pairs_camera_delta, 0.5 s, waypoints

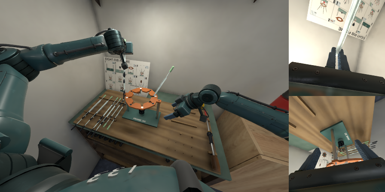R 140 80 515, -48 42 77, -56 54 -63, 95. L -113 -251 550, -2 -26 97, -100 1 -1, 8. Base. Head 19 40. Camera 1327, 0 -77 -64

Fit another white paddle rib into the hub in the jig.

R: position x=+0 y=+0 z=+0 | L: position x=+83 y=+6 z=-44 rotation rx=+26.7 ry=-3.2 rz=-0.8 grip=-8 | base forward=+0 left=+0 turn_left=+0.0 | head pan=-0.1 tilt=+0.0
